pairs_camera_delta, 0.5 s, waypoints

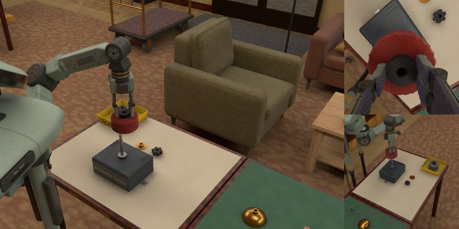R -178 -13 1356, 0 83 55, 96 -15 23, 40. Base. Camera 1047, 1 -83 -55

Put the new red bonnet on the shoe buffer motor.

position x=-22 y=+15 z=+17 rotation rx=-0.2 ry=-0.2 rz=+0.3 grip=-39 | base forward=+0 left=+0 turn_left=+0.0
